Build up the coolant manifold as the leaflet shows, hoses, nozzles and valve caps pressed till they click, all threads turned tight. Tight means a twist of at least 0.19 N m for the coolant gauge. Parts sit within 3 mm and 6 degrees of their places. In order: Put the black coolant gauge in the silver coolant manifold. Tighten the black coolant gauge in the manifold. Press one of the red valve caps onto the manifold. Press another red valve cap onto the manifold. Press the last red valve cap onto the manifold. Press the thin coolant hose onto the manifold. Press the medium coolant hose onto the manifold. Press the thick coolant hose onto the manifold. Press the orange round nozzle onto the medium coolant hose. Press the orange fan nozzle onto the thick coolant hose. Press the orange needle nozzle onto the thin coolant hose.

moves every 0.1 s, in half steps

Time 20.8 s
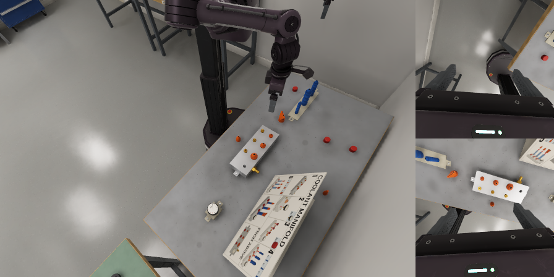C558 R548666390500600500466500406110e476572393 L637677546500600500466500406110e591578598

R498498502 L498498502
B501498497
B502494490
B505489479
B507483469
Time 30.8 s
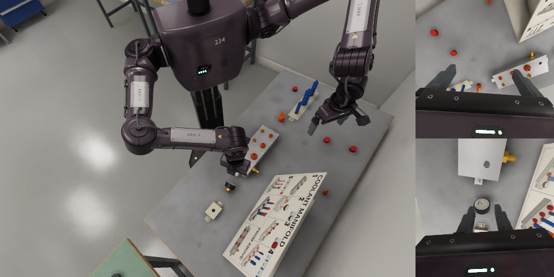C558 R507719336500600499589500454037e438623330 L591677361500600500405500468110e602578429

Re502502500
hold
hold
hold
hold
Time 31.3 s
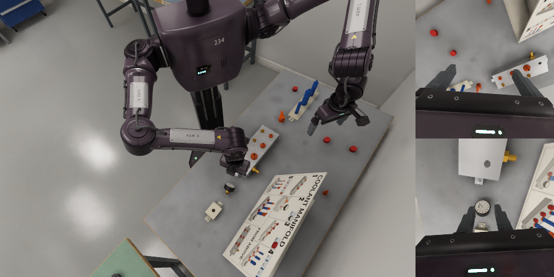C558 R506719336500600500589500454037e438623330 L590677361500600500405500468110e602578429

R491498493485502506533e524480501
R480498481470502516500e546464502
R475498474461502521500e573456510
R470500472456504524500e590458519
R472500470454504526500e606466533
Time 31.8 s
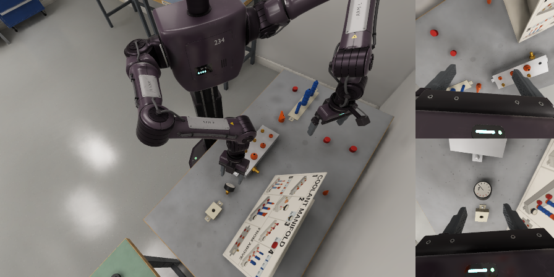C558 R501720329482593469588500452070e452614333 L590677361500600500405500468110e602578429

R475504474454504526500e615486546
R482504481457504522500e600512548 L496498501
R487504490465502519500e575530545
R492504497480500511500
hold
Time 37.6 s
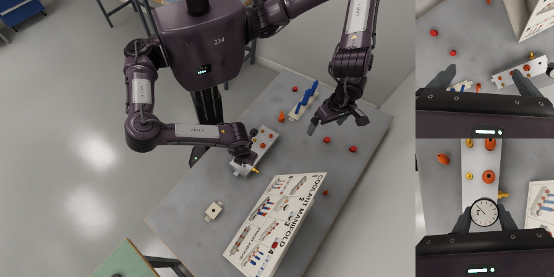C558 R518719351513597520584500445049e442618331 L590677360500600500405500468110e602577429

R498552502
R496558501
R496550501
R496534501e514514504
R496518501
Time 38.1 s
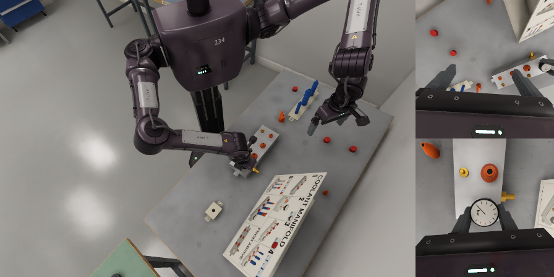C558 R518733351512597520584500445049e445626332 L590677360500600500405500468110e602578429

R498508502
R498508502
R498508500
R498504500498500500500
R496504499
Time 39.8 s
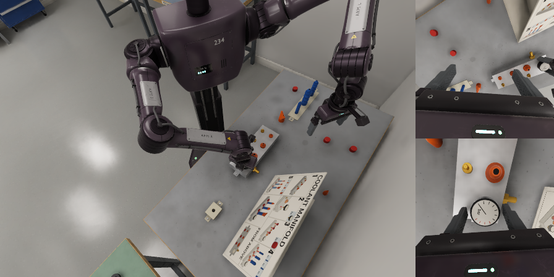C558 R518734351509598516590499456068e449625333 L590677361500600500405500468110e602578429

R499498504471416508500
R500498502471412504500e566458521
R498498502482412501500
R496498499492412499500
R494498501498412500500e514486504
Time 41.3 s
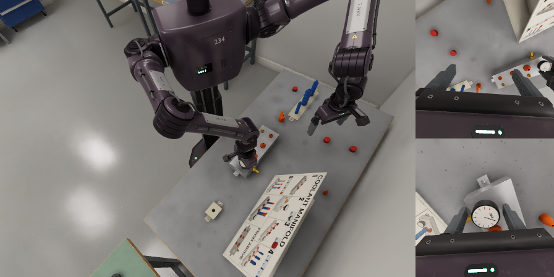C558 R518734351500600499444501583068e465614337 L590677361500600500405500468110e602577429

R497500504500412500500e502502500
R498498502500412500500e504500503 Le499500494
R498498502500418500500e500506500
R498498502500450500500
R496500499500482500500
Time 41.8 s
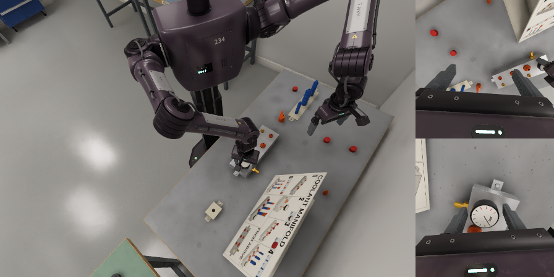C558 R518734352500600500406500533068e464614337 L590677361500600500405500468110e602577429

hold
R498498502
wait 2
R499496504
R499492504500502500469
hold
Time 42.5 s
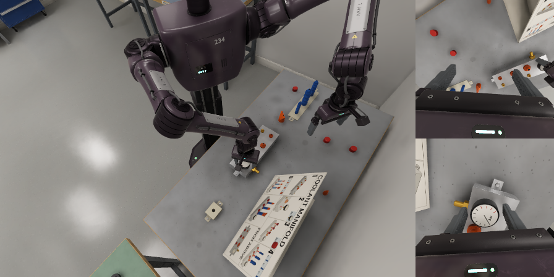C558 R518734352500600500405500532068e465613337 L590677361500600500405500468110e602577429

hold
hold
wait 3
R498502502
hold
hold
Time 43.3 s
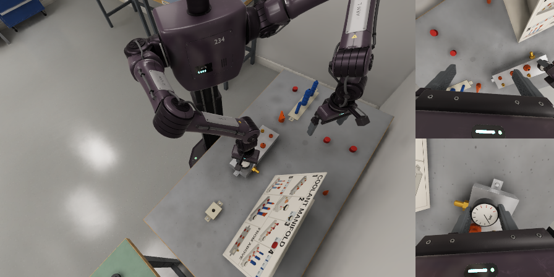C558 R518733352500600500405500532049e465613337 L590677361500600500405500468110e602577429

R498504502500542500500
R498504502500586500500
R498502502500602500500
R496502501500602500500
R496502501500602500500
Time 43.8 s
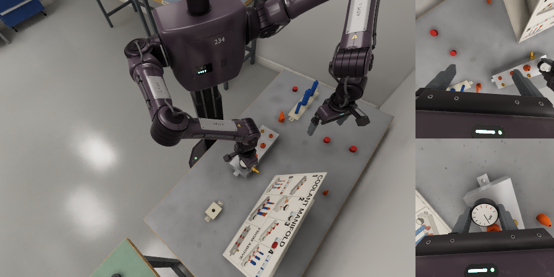C558 R518733352500600500457500590049e460621336 L590677361500600500405500468110e602577429

R496502501500602500500
R496502501500602500500
R496502501500604500500
R496502501500604500500
R496502501500602500500
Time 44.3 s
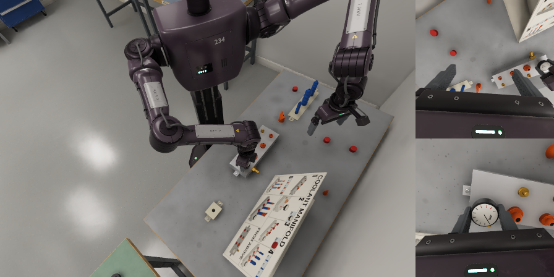C558 R518733352500600500551500586049e454630335 L590677361500600500405500468110e602577429

R495502503498602500500
R495502503498602500500
R495502503500602500500
R495502503500602500500e497518504
R497502504500604500500e502508502
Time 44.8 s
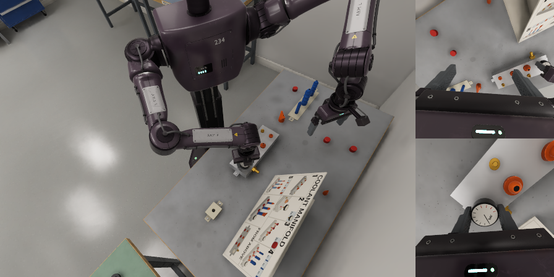C558 R518733352500600500599500516049e451638336 L590677361500600500405500468110e602578429

R497502504500602500500e504498501
R497502504500602500500e502504502
R497502504500602500500e502500500
R497502504498602500500
R497502504498602500500e502504502
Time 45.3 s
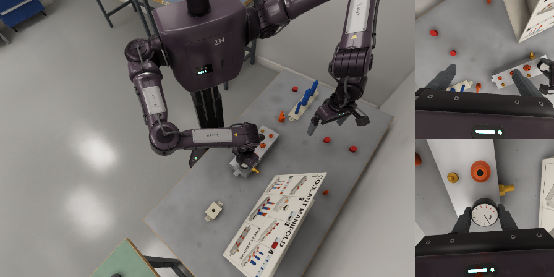C558 R518734352500600500569500427049e451639336 L590677361500600500405500468110e602578429

R498502502500604498500e504498501
R498500502500602498500e502494498
R498500502498602498500e502502500
R498500502498602498500e502504502
R500500502498602498500e504498501
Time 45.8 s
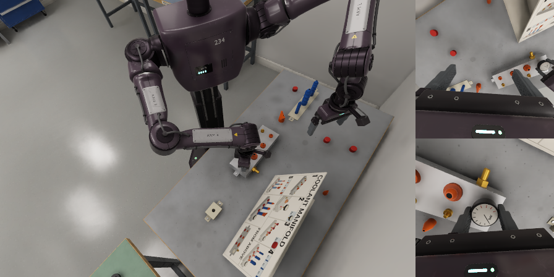C558 R518734352500600500468500405049e451638336 L590677361500600500405500468110e602578429

R498500502498602498500e502500500
R498500502498600498500
R498500500498594500500
R498500500498558500500
R498500500498520500500
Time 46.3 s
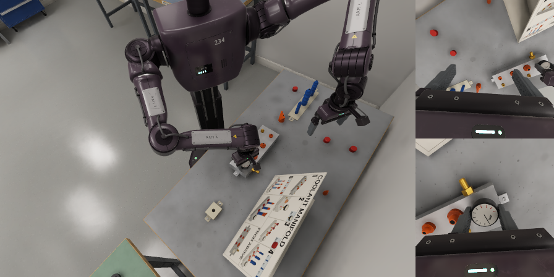C558 R518734352500600500413500451049e450642337 L590677361500600500405500468110e602578429

hold
hold
hold
R498498500498500500514
hold
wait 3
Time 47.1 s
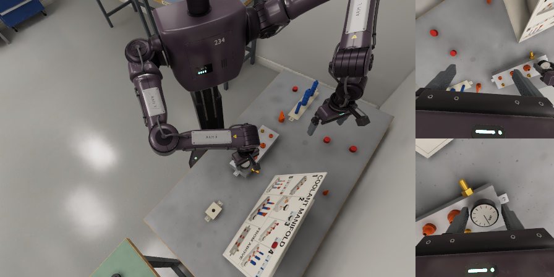C558 R518734352500600499412500452063e450642337 L590677361500600500405500468110e602578429

hold
R497500504500492500500
R497500504500456500500e508486497
R498498502500416500500
R498498500500398500500
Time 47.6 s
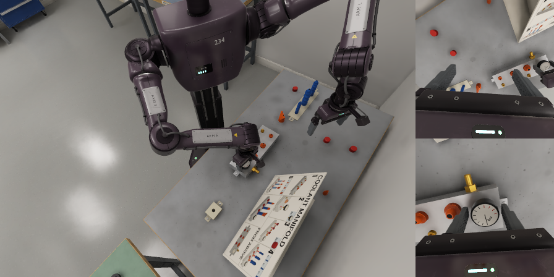C558 R518734352500600499433499426063e451639337 L590677361500600500405500468110e602578429

R498498502500396500500e517468494
R496498501500398500500
R496498501500396500500
R498500502500396500500e522468499
R498498502500398500500
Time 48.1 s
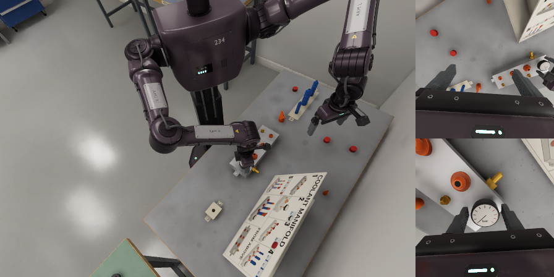C558 R518734352500600500526500403063e455630335 L590677361500600500405500468110e602578429

R498498502500398500500
R498498502500396500500e520462501
R496498501500396500500
R498498502498396500500
R498498502498398500500
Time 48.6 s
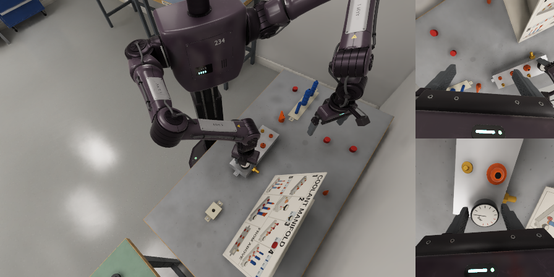C558 R518734352500600499595500469063e460621336 L590677361500600500405500468110e602578429

R498498502500398500500e529462510
R498498502500396500500
R498498502500396500500e519476509
R498500502500398500500e508492503
R496500499500398500500e502498500
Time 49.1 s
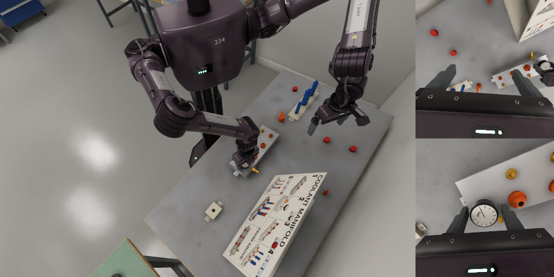C558 R518734352500600499583500555063e465613338 L590677361500600500405500468110e602578429

R496498501500396500500e500504500
R498498502500396500500e500506500
R498500502500396500500e502502500
R498500502500396500500e506498503
R500498502500396500500e502502500
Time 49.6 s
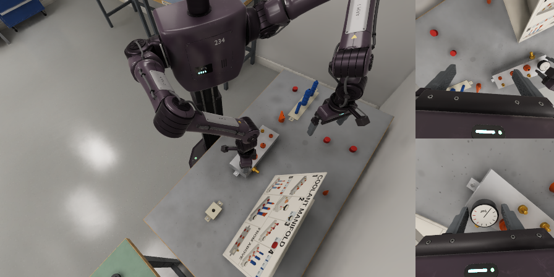C558 R518734352500600500499500600063e465613338 L590677361500600500405500468110e602578429

R498498502500396500500e500506500
R498498500500398500500e502502500
R496500499500398500500e502500500
R498500502500396500500e502504500
R498498502500400500474
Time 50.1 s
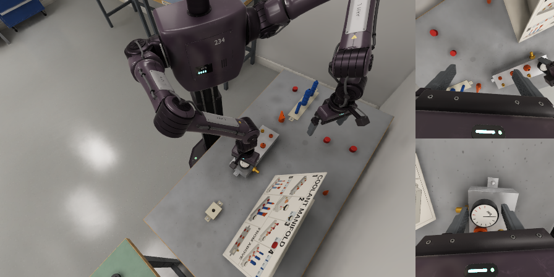C558 R518734352500600500411500545063e465613338 L590677361500600500405500468110e602578429

R498498502500424500500e511486506
R497498504500450500500
R498498502500476500500
hold
hold
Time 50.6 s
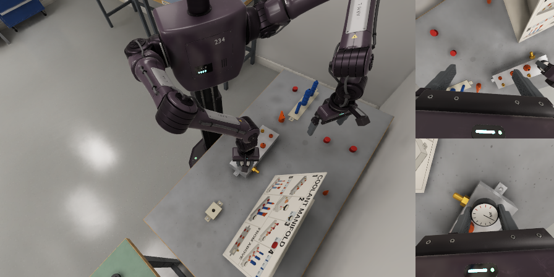C558 R518734352500600500400500504049e467610339 L590677361500600500405500468110e602578429

hold
hold
hold
R498498502498544498500
R498498502498590498500
R498498502500604498500
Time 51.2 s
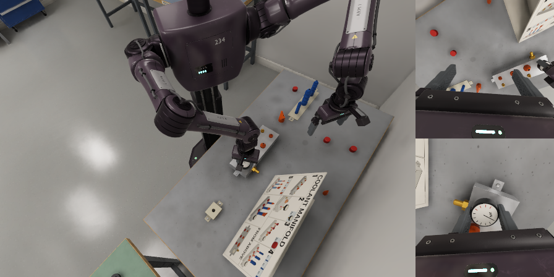C558 R518734352500600499407500537048e465614337 L590677361500600500405500468110e602578429

R498498502500606498500
R498498502500606498500
R496498501500606498500
R496498501500606498500
R496498501498606498500
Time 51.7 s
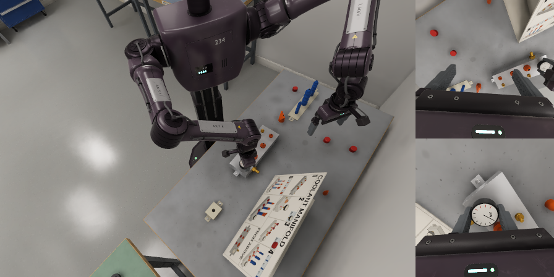C558 R518734352500600500483500599048e458624335 L590677361500600500405500468110e602578429

R496498501498606498500
R496498501498606498500
R496498501498606500500
R495498503500604500500
R495498503500606500500
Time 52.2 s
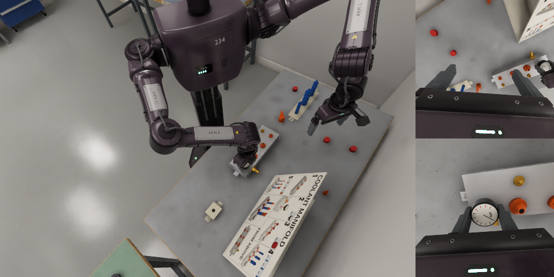C558 R518734352500600500568500573048e452634336 L590677361500600500405500468110e602578429

R495498503500606500500e493526505
R495498503500606500500e500510502
R497496504500606500500e502506502
R497496504500606500500e502502502
R497496504500604500500e502502502
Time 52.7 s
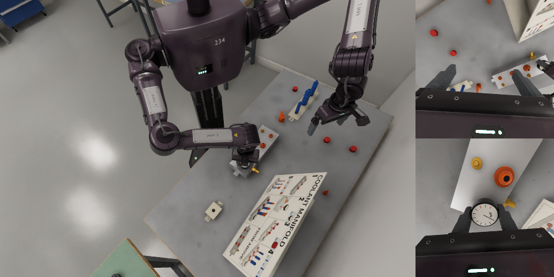C558 R518734352500600500596500471048e451638336 L590677360500600500405500468110e602578429

R497496504500606500500e506496501
R497496504500606500500e504498501
R497496504500606500500e504500501
R498496502500606500500e502502500
R500496502500606500500e502500500
